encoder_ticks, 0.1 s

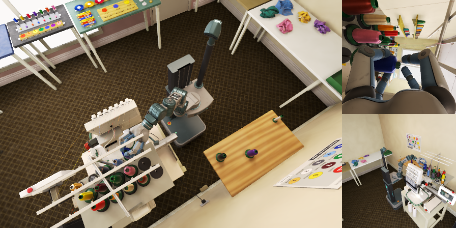R joints 81 -23 5 53 21 45 32, 287 -657 491, 28 -92 -26, -60 -38 71, 46, tips 0 -43 157, 22 0 152, 0 22 151, -44 0 157. Torso joints 592. Base. Camera 525 -544 1338, -31 21 -93, 54 84 1
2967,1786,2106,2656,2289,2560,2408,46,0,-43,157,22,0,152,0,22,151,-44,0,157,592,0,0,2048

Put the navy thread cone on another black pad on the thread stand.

2968,1781,2099,2676,2295,2547,2415,31,0,-30,154,22,0,152,0,22,151,-20,1,150,592,0,0,2048
